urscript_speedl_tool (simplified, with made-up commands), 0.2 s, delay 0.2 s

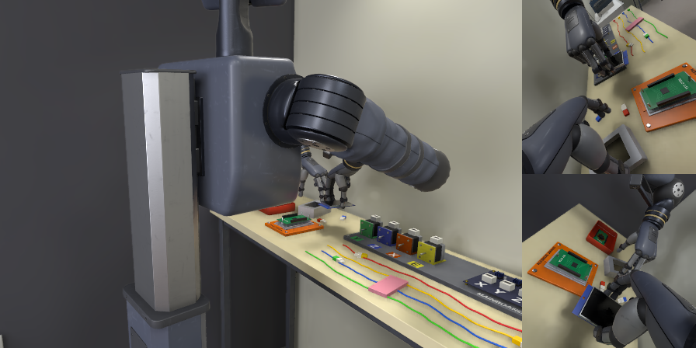R 235 341 1239, 0 100 0, -36 0 93, 50, tips 15 11 124, 24 76 126, 7 76 126, -10 43 56, -22 42 51. L 180 366 1400, -1 100 -1, -69 0 72, 89, tips 15 5 124, 24 -99 125, 7 -98 125, -10 -40 65, -21 -39 58. Base. Camera 440, 0 20 98, 100 0 0

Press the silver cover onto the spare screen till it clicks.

right: speedl(in_tool([0.168, 0.166, 0.059, -0.03, -0.01, -0.27]), a=5)
right: rq_move(162)
right: set_thumb([0.000, 0.000, 0.000])
right: set_index([0.000, 0.000, 0.000])
right: set_middle([0.000, 0.000, 0.000])
right: set_ring([0.000, 0.000, 0.000])
right: set_little([0.000, 0.000, 0.000])
left: speedl(in_tool([-0.016, 0.007, 0.026, 0.00, 0.00, 0.00]), a=5)
left: rq_move(19)
left: set_thumb([0.000, 0.000, 0.000])
left: set_index([0.000, 0.000, 0.000])
left: set_middle([0.000, 0.000, 0.000])
left: set_ring([0.000, 0.000, 0.000])
left: set_little([0.000, 0.000, 0.000])
set_base([0.000, 0.000, 0.00])
